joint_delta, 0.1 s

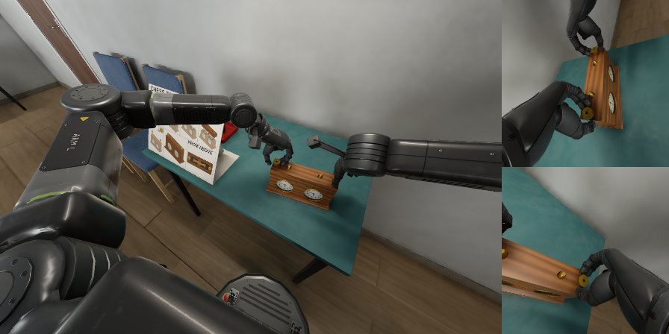R joints 109 27 -112 113 59 -77 103, 488 -84 921, 0 -1 -100, 98 -20 0, 31, tips 15 24 124, 24 69 126, 6 70 125, -10 41 63, -22 40 57. L joints 99 47 -102 105 94 -45 -4, 485 112 921, 0 0 -100, -50 86 0, 31, tips 15 -24 124, 24 -70 125, 6 -70 125, -10 -41 63, -22 -39 57. Torso joints 262. Base. Camera 99 32 1348, 59 27 -76, 39 -92 -3

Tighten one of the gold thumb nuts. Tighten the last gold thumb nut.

R503557495520480617329500t500500500i501500500m500499500r500501501l500500501 L511501492564301473831500t500500499i500500500m500500500r500500501l500500501 T499 B500500500
